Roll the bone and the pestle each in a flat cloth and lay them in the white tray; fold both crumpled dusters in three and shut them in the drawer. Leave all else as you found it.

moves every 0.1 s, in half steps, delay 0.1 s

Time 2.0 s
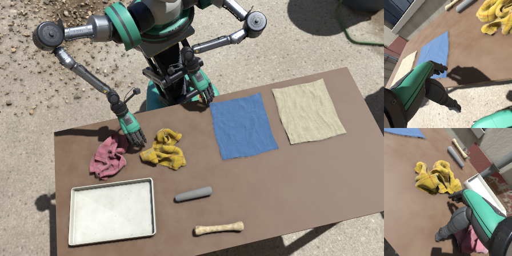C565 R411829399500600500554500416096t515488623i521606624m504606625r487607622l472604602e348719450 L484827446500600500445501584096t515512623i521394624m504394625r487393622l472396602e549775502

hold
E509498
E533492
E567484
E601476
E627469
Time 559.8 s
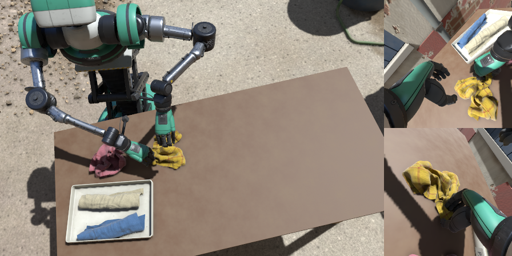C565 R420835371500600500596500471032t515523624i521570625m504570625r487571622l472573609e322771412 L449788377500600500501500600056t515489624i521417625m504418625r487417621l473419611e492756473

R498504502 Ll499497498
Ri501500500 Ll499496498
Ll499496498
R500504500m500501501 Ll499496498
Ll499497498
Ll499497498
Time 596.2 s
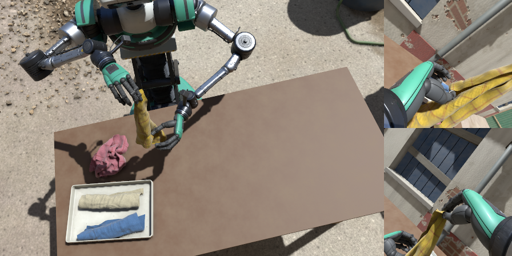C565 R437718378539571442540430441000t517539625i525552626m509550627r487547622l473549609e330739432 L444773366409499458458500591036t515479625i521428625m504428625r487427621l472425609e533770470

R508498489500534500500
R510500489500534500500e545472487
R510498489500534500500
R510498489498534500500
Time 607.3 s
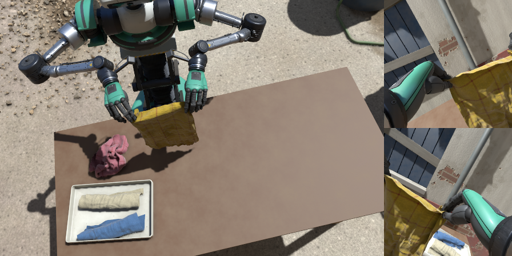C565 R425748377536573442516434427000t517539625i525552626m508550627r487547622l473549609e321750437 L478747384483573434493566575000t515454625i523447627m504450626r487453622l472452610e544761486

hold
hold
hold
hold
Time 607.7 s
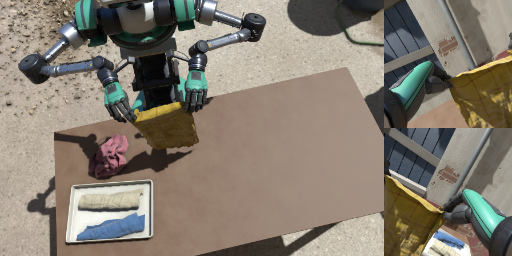C565 R425748377536573442516434427000t517539625i525552626m508550627r487547622l473549609e321750437 L478747384483573434493566575000t515454625i523447627m504450626r487453622l472452610e544761486

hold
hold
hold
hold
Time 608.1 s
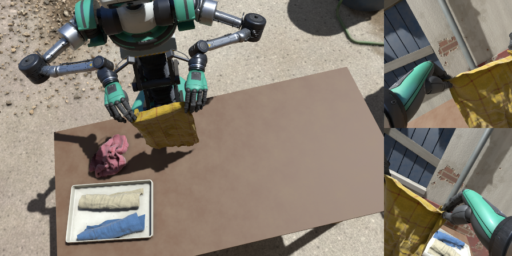C565 R425748377536573442516434427000t517539625i525552626m508550627r487547622l473549609e321750437 L478747384483573434493566575000t515454625i523447627m504450626r487453622l472452610e544761486

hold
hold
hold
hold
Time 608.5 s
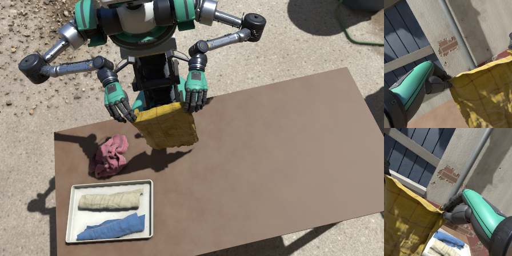C565 R425748377536573442516434427000t517539625i525552626m508550627r487547622l473549609e321750437 L478747384483573434493566575000t515454625i523447627m504450626r487453622l472452610e544761486

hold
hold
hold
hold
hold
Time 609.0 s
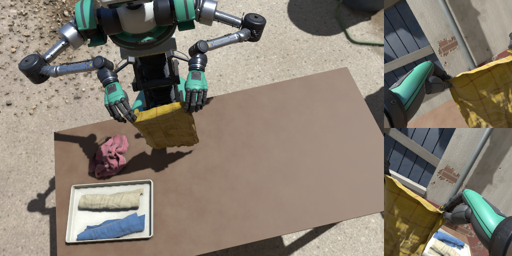C565 R425748377536573442516434427000t517539625i525552626m508550627r487547622l473549609e321750437 L478747384483573434493566575000t515454625i523447627m504450626r487453622l472452610e544761486

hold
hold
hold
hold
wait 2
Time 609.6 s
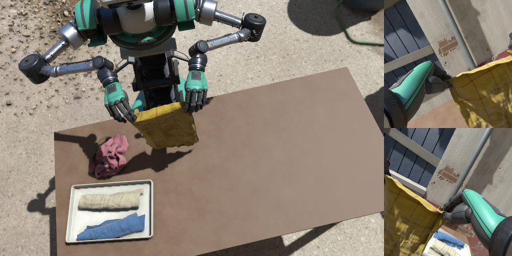C565 R425748377536573442516434427000t517539625i525552626m508550627r487547622l473549609e321750437 L478747384483573434493566575000t515454625i523447627m504450626r487453622l472452610e544761486

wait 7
E500501
E500511
E500530
E500548
E500550
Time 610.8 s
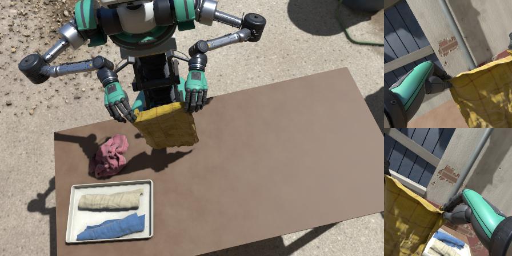C565 R425748377536573442516434427000t517539625i525552626m508550627r487547622l473549609e321750437 L478747384483573434493566575000t515454625i523447627m504450626r487453622l472452610e544761486

hold
hold
hold
hold
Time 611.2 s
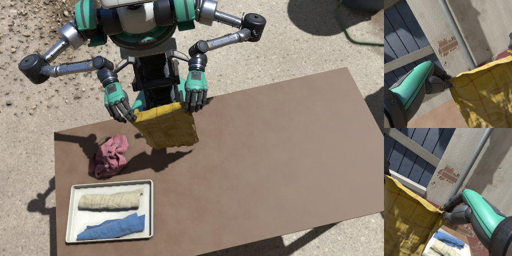C565 R425748377536573442516434427000t517539625i525552626m508550627r487547622l473549609e321750437 L478747384483573434493566575000t515454625i523447627m504450626r487453622l472452610e544761486

hold
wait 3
B499503500
B497508500
B495513500
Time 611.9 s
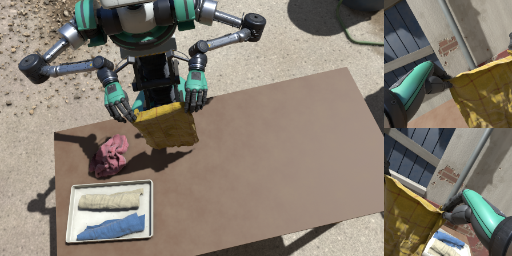C565 R425748377536573442516434427000t517539625i525552626m508550627r487547622l473549609e322750437 L478747384483573434493566575000t515454625i523447627m504450626r487453622l472452610e544761487

R506498503500500500500 B494518500
L505498505 B493523500
B491528500
B489531501
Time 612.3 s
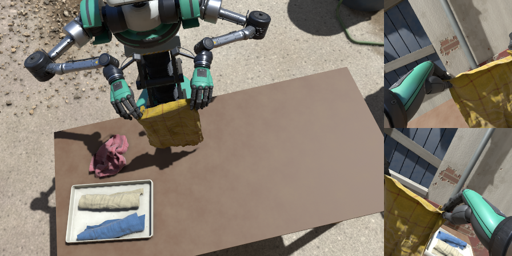C565 R431748380536573442516434427000t517539625i525552626m508550627r487547622l473549609e328750440 L484747388484573434493566575000t515454625i523447627m504450626r487453622l472452610e551761490

R502498502 B488535501
B487539501
B486543500
B485546500
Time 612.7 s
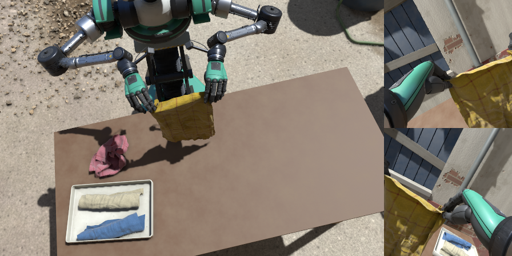C565 R444748387536573442516434427000t517539625i525552626m508550627r487547622l473549609e341750447 L497747394484573434492566575000t515454625i523447627m504450626r487453622l472452610e564761497

B484549501
B483551501
B482553501
B481555500
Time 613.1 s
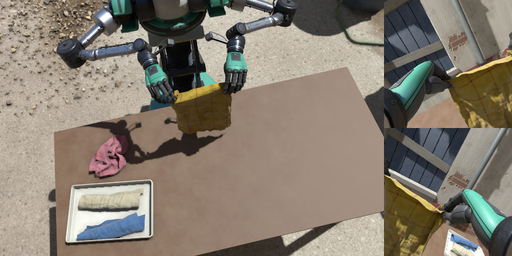C565 R463748396536573442516434427000t517539625i525552626m508550627r487547622l473549609e359750456 L516747404484573434492566575000t515454625i523447627m504450626r487453622l472452610e582761506

B481557501
B481558501
B480558501
B480558500
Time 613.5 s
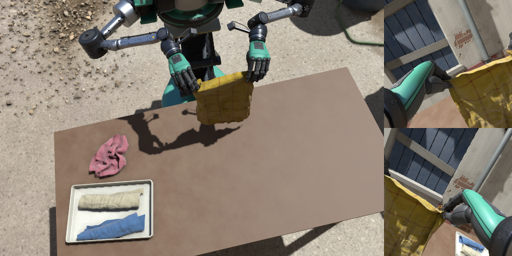C565 R484748407536573442517434427000t517540625i525552626m508550627r487547622l473549609e381750467 L537747415484573434492566575000t515454625i523447627m504450626r487453622l472452610e603761518

B480557500
B481557501
B481556501
B482554501
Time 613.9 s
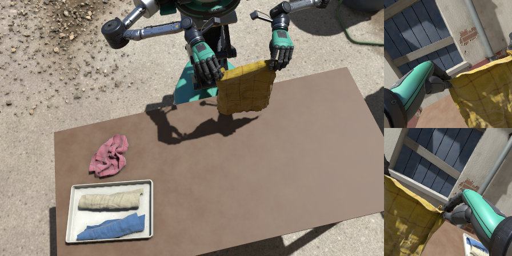C565 R506748419536573442517434427000t517539625i525552626m508550627r487547622l473549609e402750478 L559747427484573434492566575000t515454625i523447627m504450626r487453622l472452610e625761529

B483552500
B484550501
B484547501
B485544501
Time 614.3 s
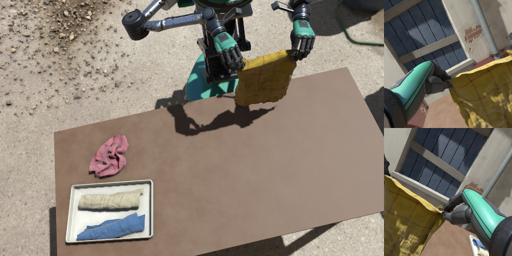C565 R527748429536573442517434427000t517539625i525552626m508550627r487547622l473549609e423750488 L580747437484573433492566575000t515454625i523447627m504450626r487453622l472452610e645761540

B486541500
B488537500
B489532500
B490528501
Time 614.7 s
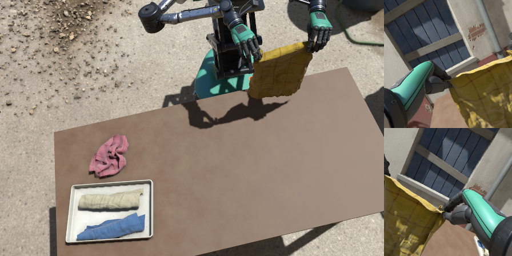C565 R543748438536573442517434427000t517539625i525552626m508550627r487547622l473549609e438750497 L596747446484573433492566574000t515454625i523447627m504450626r487453622l472452610e661761549

B492524500
B494520500
B495515500
B496510501
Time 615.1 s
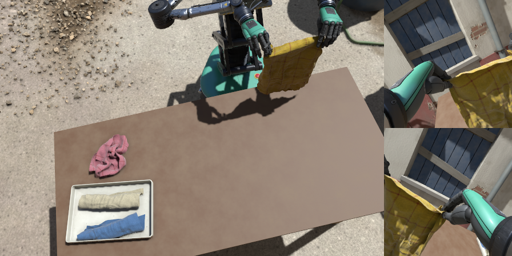C565 R552748443536573442517434427000t517539625i525552626m508550627r487547622l473549609e448750502 L605747451484573433492566574000t515454625i523447627m504450626r487453622l472452610e670761553

B498505500
hold
hold
hold
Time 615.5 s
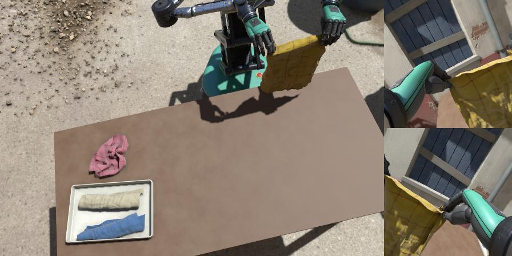C565 R555748444536573442517434427000t517540625i525552626m508550627r487547622l473549609e451750503 L608747452484573433492566574000t515454625i523447627m504450626r487453622l472452610e673761555

hold
hold
hold
R495500503 L497500504
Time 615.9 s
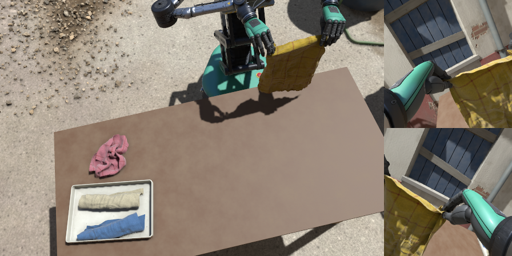C565 R555748444537573442517434427000t517540625i525552626m508550627r487547622l473549609e450750503 L608747452484573433492566575000t515454625i523447627m504450626r487453622l472452610e673761555

R491502505 L493502505
R486502512 L488502510
R479504517 L481504517
R472506522500502500500 L476504522500502500500
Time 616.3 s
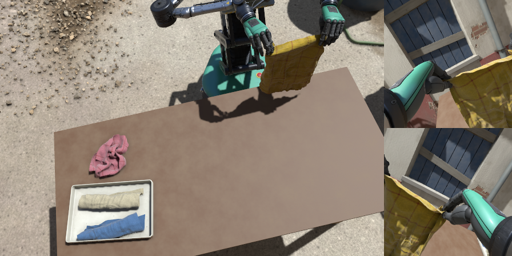C565 R553748445537573442517434427000t517539625i525552626m508550627r487547622l473549609e449751504 L606747453484573433492566575000t515454625i523447627m504450626r487453622l472452610e673761555

R470506525 L474506524
R467506527 L472506524
R465506527 L472508524
R466508525 L472506524
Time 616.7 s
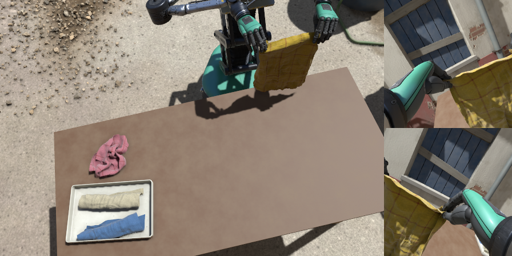C565 R547750450536573442516434427000t517539625i525552626m508550627r487547622l473549609e443751509 L601748457484573434492566575000t515453625i523447627m504450626r487453622l472452610e672762554

R468508525502502500500 L473506526500502500500
R472506524 L476504522
R476504520 L479504519
R482504513 L486504514
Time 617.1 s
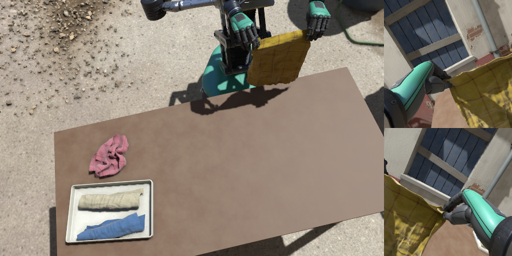C565 R541751455536573442516434426000t517539625i525552626m509550627r487547622l473549609e437752516 L596750462483573434493566574000t515453625i523447627m504450626r487453622l472452610e672763553

R487502508 L490502509
hold
hold
hold
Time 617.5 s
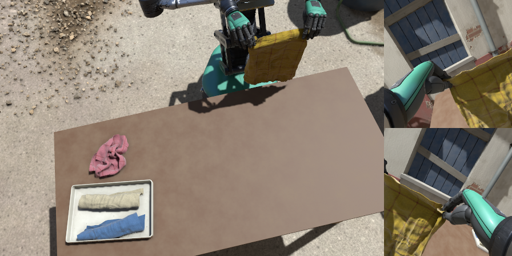C565 R538752457536573442516434426000t517540625i525552626m509550627r487547622l473549609e435752519 L593751464483573434493566575000t515453625i523447627m504450626r487453622l472452610e671763552

hold
hold
hold
hold
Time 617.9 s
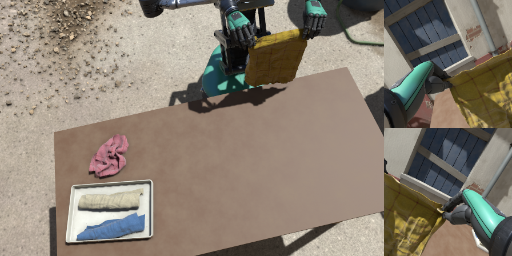C565 R538752457536573442516434426000t517540625i525552626m509550627r487547622l473549609e435752519 L594750464483573434493566575000t515453625i523447627m504450626r487453622l472452610e671763552

R500500500
hold
hold
hold
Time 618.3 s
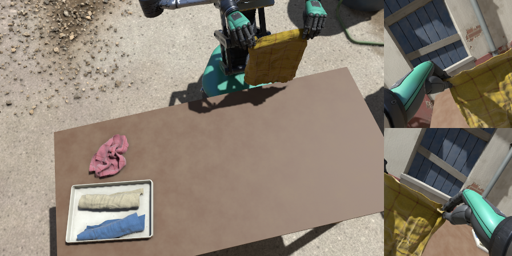C565 R538752457536573442516434426000t517540625i525552626m509550627r487547622l473549609e435752519 L594750464483573434493566575000t515453625i523447627m504450626r487453622l472452610e671763552

hold
hold
hold
hold
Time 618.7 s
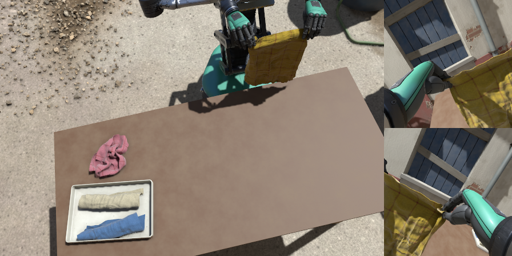C565 R538752457536573442516434426000t517540625i525552626m509550627r487547622l473549609e435752519 L594750464483573434493566575000t515453625i523447627m504450626r487453622l472452610e671763552

hold
hold
hold
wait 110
R500498502502500500500 L499500504504500499500
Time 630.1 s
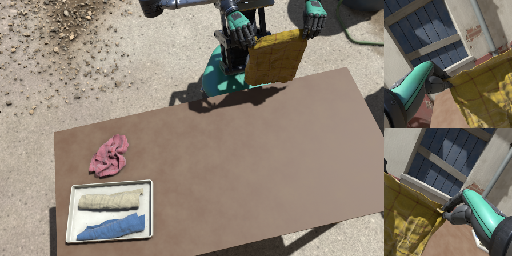C565 R538752457536573442516434426000t517540625i525552626m509550627r487547622l473549609e435752519 L594750464483573434493566575000t515453625i523447627m504450626r487453622l472452610e671763552

R499498504504498503500 L499500508506500499500
R497496508509496506500 L498498512512500500500
R496496512515494507500 L497496518516500501500
R495494515521494509500 L494496521520500499500
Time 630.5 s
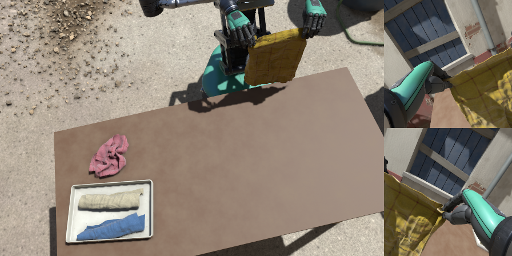C565 R538751458535577446519438424000t517540625i525552626m509550627r487547622l473549609e435751519 L593751466483577438493562578000t515453625i523447627m504450626r487453622l472452610e671762551

R495494517523492510500 L494496525525502498500m501510494
R495492517523492510500 L496496526527502498500
R495494517523492510500 L496498526527500498500e497478483
R497496516523492510500e505480495 L496502526524500500500
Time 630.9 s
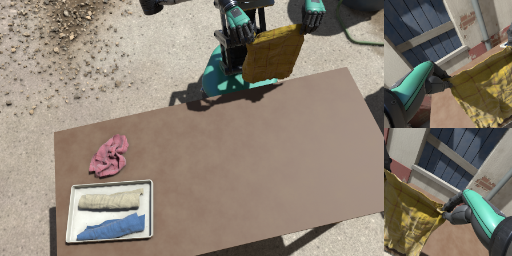C565 R537751462532586460526452416000t517540625i525552626m509550627r487547622l473549609e435748519 L592750471484586452494548588000t515453624i524446627m505450626r487453622l472452610e670759547

R497500516521492509500e505484495 L496502522522500500500i495522490
R498506512515494507500 L497508518518500499500
R499516508512496504500 L498516512512500500500
R497526504508498503500 L499526506506500499500
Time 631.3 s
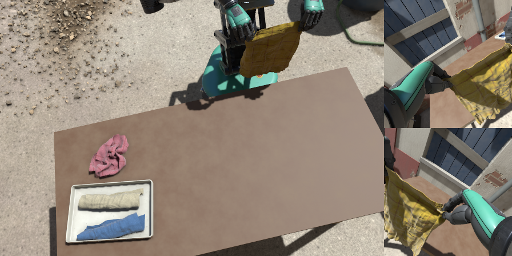C565 R537752465529592473533464413000t517540625i525552626m509550627r487547622l473549609e436746518 L591752476484592464494535593000t516452624i524446627m505449626r487453622l472452610e668756544

R498530502 L499530504
R500532502 L500532502502500500500
R500532502 L500534502
R500534502 L500534502
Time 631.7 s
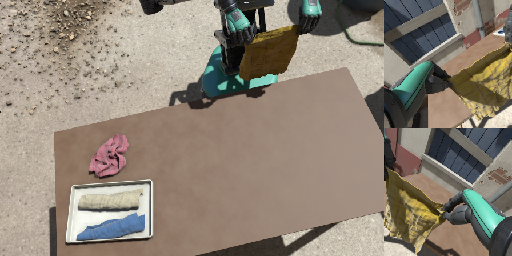C565 R537758466529593476534467412000t517540625i525552626m509551627r487547622l473549609e435747519 L591758476484593467494533594000t515452624i524446627m505449626r487453622l472452610e669758546

R498534500 L500534502
R498532500502500500500 L500532500
R500498500500500500500 L500498500
hold
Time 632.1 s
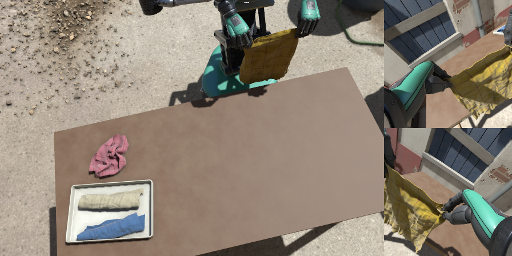C565 R536764466528593477534467412000t517540625i525552626m509551627r487547622l473549609e434750520 L591762476484593467494533594000t516452624i524446627m505449626r487453622l472452610e670760548

hold
hold
hold
hold
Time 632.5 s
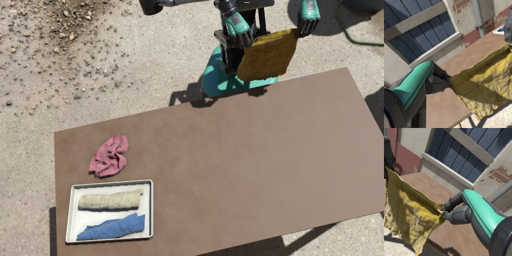C565 R537762466528593476534467412000t517540625i525552626m509551627r487547622l473549609e434749520 L591763476484593467494533594000t516452624i524446627m505449626r487453622l472452610e670760548

hold
hold
hold
hold
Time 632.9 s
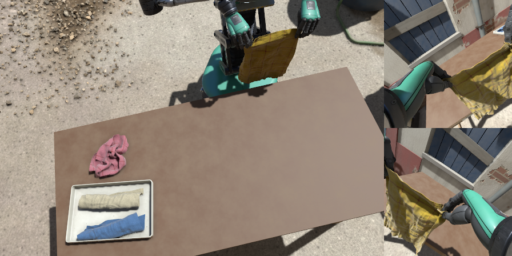C565 R537762466529593476534467412000t517540625i525552626m509551627r487547622l473549609e434749520 L591763476484593467494533594000t516452624i524446627m505449626r487453622l472452610e670760548

hold
R500502500 L500504500
R500504500 L500506500
R500510500 L500512498
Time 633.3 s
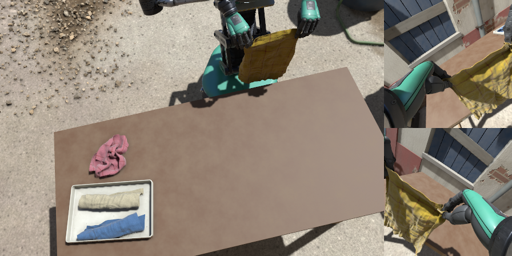C565 R537762466529593476534467412000t517540625i525552626m509550627r487547622l473549609e434749520 L591763476484593467494533594000t516452624i524446627m505449626r487453622l472452610e670760548

R498516498498500500500 L500516498498500500500
R499522496 L499520496
R499524494498500500500 L499522494498500500500
R502522490 L502522490498500500500
